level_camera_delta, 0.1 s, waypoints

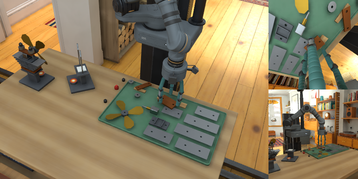R 184 855 891, 0 100 1, -74 0 67, 72. Base. Camera 899, 2 67 74, 100 -3 0

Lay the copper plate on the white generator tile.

R500508500499499500500 B500500500
